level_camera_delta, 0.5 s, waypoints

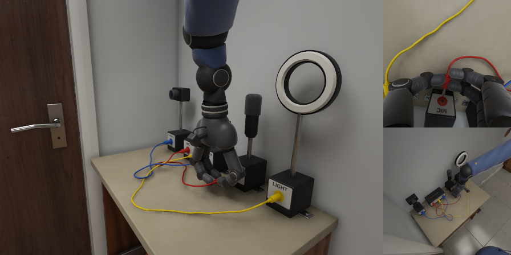R 69 268 518, 8 99 8, -67 0 74, 4, tips 0 -15 158, 15 12 159, -15 12 160. Base. Camera 304, 0 23 97, 100 -2 0

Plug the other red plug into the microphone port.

R508500507500499500496t500516490i500488494m500485492 B500500500
